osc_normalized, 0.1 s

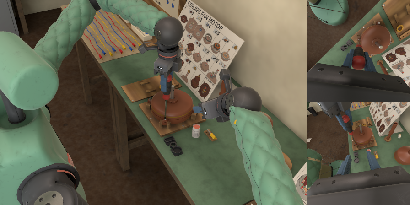R 576 -97 244, 2 77 -64, 100 -2 0, 46. L 547 90 212, -1 1 -100, 82 58 0, 29. Camera 59 -757 963, 35 68 -65, 89 -46 -1

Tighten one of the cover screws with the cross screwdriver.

[0.004, 0.000, -0.002, 0.000, 0.000, 0.000, 0.16, 0.004, -0.001, 0.036, 0.001, 0.003, 0.055, 1.00]
